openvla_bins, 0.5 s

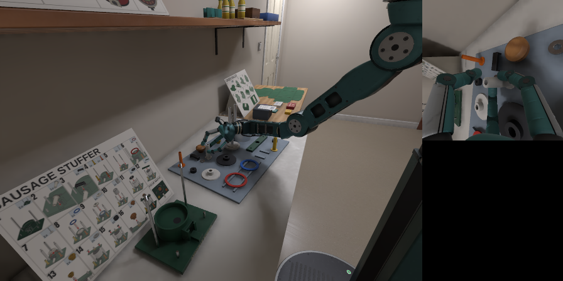R -16 34 982, -77 63 12, 59 64 49, 30, tips 0 -32 152, 17 10 154, -16 9 154. Base. Camera 1414, -5 -88 -47

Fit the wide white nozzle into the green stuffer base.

134 115 99 150 106 110 26 128 128 128 127 127 127 129 127 127 128 128 128
